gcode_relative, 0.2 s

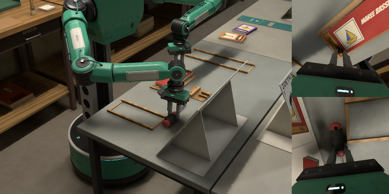R 696 -240 16, 2 -5 -100, -98 -20 -1, 26. L 463 83 48, 1 0 -100, -61 -79 -1, 17. Base. Camera 1470 -1242 897, -58 62 -53, 73 68 0

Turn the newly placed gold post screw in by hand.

T1 G91 G1 X0.0 Y0.0 Z0.0 A0.0 B0.0 C0.0 S0.4
T2 G91 G1 X0.2 Y-0.3 Z-0.3 A0.1 B0.0 C23.8 S17.4
